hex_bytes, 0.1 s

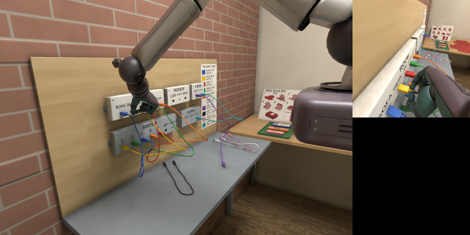R -151 166 758, -43 83 35, 63 0 78, 0, tips 16 36 106, 19 53 107, 6 45 63, -10 43 56, -22 42 51. Base. Camera 1278, -1 24 97, 100 4 0

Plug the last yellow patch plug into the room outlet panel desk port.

7D580D7E7800800800FFF7F87D480D7F48338158008008008017F880E800800800800800800
